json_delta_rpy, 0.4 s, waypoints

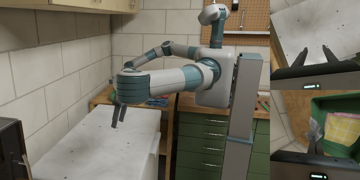R 806 -463 103, 37 -51 -78, -1 83 -55, 3. L 457 339 166, 24 1 -97, 0 -100 -1, 68. Base. Camera -35 1243 665, 38 -87 -30, -91 -40 1

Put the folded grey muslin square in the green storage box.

{"right": {"position": {"x": -14.4, "y": 46.8, "z": -16.5}, "rotation": {"roll": -3.6, "pitch": -0.3, "yaw": 2.1}, "grip": 0.04}, "left": {"position": {"x": -0.1, "y": 0.1, "z": 0.0}}, "base": {"forward": 0.0, "left": -0.1, "turn_left": 0.0}}
